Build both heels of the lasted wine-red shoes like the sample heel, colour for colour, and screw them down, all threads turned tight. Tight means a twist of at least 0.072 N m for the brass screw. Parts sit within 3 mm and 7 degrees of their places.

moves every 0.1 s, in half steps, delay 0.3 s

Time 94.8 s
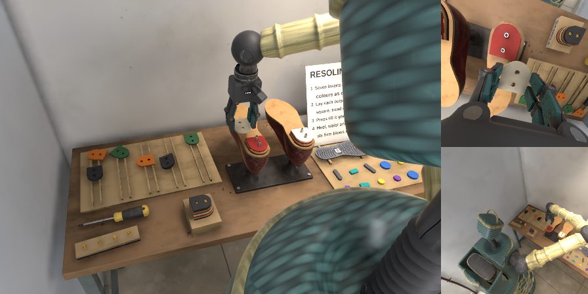C542 R521649442499600500404500472054e633555420

R508500501
R502500500
hold
hold
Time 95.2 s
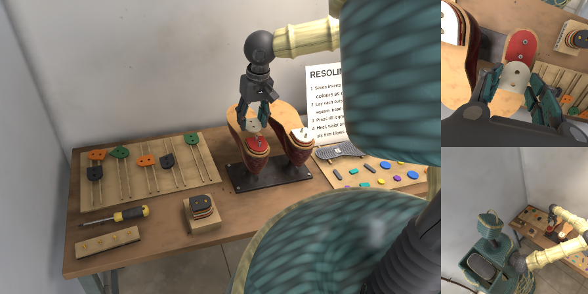C542 R528649444500600500404500472054e641556418

R501500490
R505500478e512506497
R511498461
R513498451
R513498453
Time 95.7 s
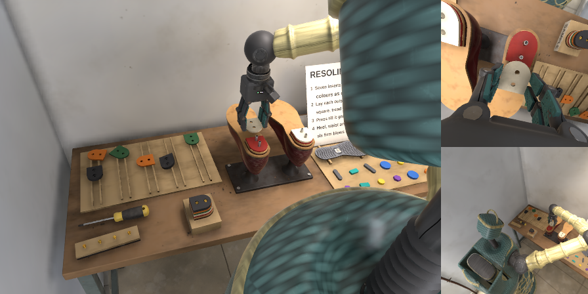C542 R529649443500600500404500472054e641556417

R509502462498502500500
R503508478
R501514492e506510504
R500514498
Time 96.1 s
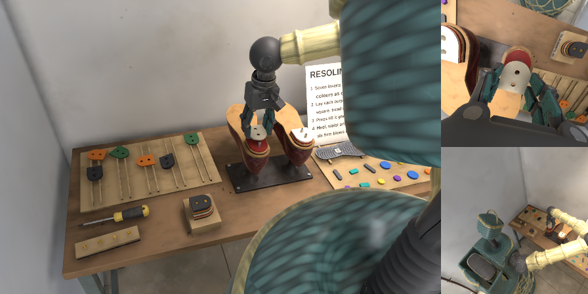C542 R531649434500600501404500472054e645555415

R500512500
hold
hold
hold
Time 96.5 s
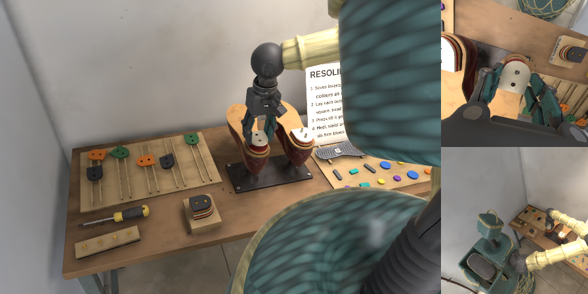C542 R532652431500600500404500472054e646557415

hold
hold
R500508500
R500514500
R498516500
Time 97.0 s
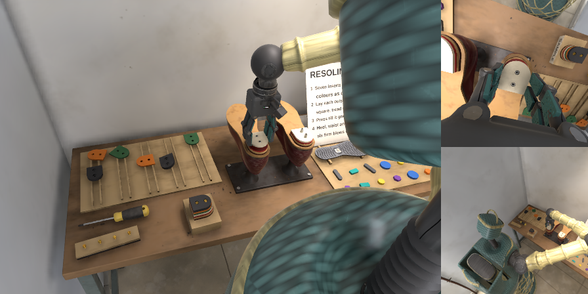C542 R532653431500600500404500472054e646557416

R498512500500500500510
R500506500
hold
hold
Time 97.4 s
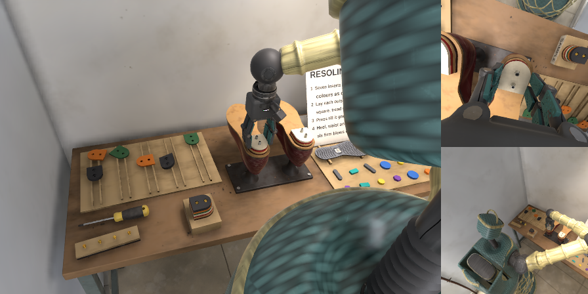C542 R532655431500600500404500472054e645557416

R498498498
R498490498
R498480500
R494464506e502492494
R485456511e496490498
